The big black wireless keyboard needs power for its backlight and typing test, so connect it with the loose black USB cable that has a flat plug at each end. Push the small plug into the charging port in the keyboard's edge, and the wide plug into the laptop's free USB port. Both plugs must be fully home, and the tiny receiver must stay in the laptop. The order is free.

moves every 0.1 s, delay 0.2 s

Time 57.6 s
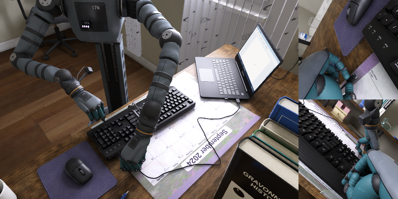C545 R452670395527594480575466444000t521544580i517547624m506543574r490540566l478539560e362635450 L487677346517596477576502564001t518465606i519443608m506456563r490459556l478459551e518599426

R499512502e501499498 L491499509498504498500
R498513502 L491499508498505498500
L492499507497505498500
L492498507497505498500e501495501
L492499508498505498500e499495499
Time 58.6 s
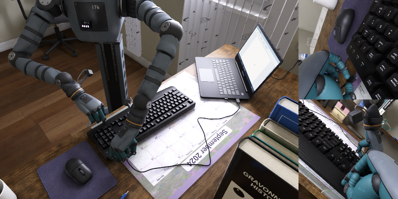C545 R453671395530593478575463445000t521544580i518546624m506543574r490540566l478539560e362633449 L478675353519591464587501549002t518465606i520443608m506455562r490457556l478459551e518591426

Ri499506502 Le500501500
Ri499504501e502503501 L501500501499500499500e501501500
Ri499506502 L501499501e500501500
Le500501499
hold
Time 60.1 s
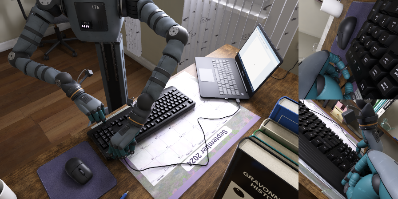C545 R453672395529593478575463445000t521544580i518546624m506543574r490540566l478539560e362633449 L476676355508592460587513547002t518465606i520443608m506455562r490457556l478459551e525600430

hold
L499499502502500501500t503491495i501509494
Ri498510502 L499499501504500502500t503489494i501511493
L499500501505500503500t503487493i501513491
L499500501506500503500t503485492i502514491
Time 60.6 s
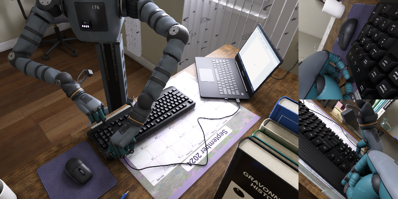C545 R453672395529593478575464445000t521544580i518546624m506543574r490540566l478539560e362633449 L475676355507591460587514547002t517465606i520443608m506455562r490457556l478459551e525599430

Ri498511503 L499502501507500504500t503487493i502512492
L499504501507499504500t502486492i500514490
Ri498512503 L499503500505497503500t504484491i502516489
Ri498512503 L498502500503496502500t504482490
Ri498513503 L497503500503494499500
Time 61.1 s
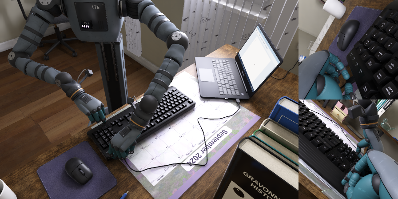C545 R453672395529593478575464445000t521544580i517546624m506543574r490540566l478539560e362633449 L475676355501595470586514549002t517466606i519443608m506455562r490457556l478459551e525606431

L497502500502493498500
Ri498514503 L498501502499493501500
Ri498515503 L498500503497494504500
L498501503499496502500
Ri497516503 L498501503502498498500
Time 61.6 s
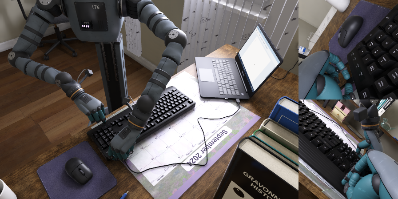C545 R453672395529593478575464445000t521544580i517547624m506543574r490540566l478539560e362633449 L475677355503597475579513559002t516466607i519443608m506455562r490457556l478459551e524602430

L498501503
hold
hold
L498501502500497500500
L498501503500495501500e491483493
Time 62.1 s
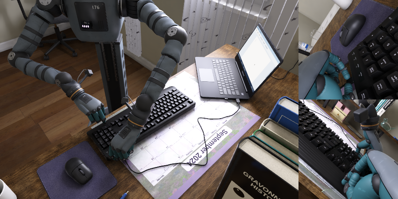C545 R453672395529593479575464445000t521544580i517547624m506543574r490540566l478539560e361633449 L475677356504597475577513562002t516465607i519443608m506455562r490457556l478459551e523599429

Re504504501 L497500505499495503500e500496500
L497500504498496504500e510514507
L498500504498496504500t506482489i503516488e513519511
L499500503500496500500e506511506
L498501503503497496500e495500496
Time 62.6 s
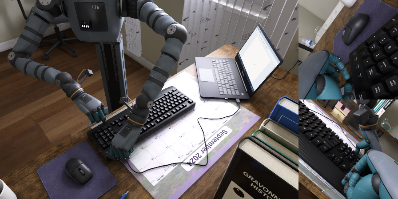C545 R453672395529593479575464445000t521544580i517547624m506543574r490540566l478539560e361633449 L475677356503597474573515567001t515465607i519443608m506455562r490457556l478459551e524597429

L497501503501500498500
L497500503497503503500
L496501505498504504500
L496501504500505501500
L496501504501504499500e491490493
